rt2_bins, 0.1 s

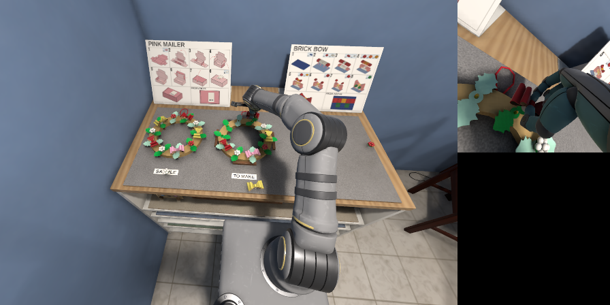R 650 84 915, 0 0 -100, 95 -32 0, 2, tips 14 28 90, 16 48 92, 6 37 53. Base. Camera 13 163 1503, 58 3 -81, 6 -100 0

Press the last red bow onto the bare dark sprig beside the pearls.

0 128 128 128 128 128 128 255 128 128 128 128 128 128 128 128 128 128 128 128
